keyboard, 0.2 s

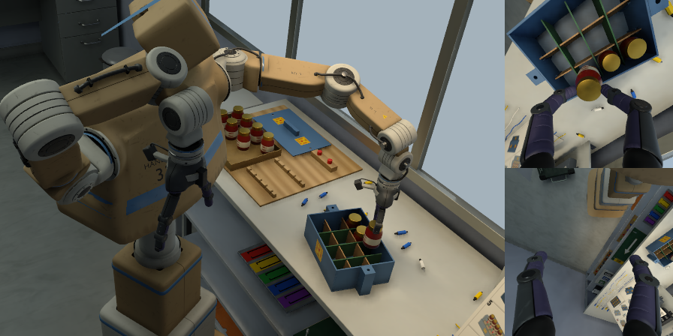R -72 711 786, 0 100 0, 53 0 85, 126, tips 0 -74 146, 0 74 147. L 430 1066 1207, -1 100 1, 21 -1 98, 34, tips 0 25 146, 0 -25 146. Base. Camera 1222, 4 59 80, 100 -7 0

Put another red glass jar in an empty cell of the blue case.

L> f27 x15
